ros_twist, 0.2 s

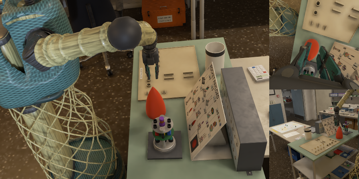R 562 -147 241, -1 -1 -100, 99 -17 -1, 28. Base. Camera 419 -1478 1349, 2 74 -67, 98 -14 -13

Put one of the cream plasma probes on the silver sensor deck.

twist: {linear: {x: 0.013, y: 0.237, z: -0.048}, angular: {x: -0.02, y: -0.02, z: 0.03}}
gripper: {position: 0.028}
cmd_vel: {linear: {x: 0.000, y: 0.000}, angular: {z: 0.00}}
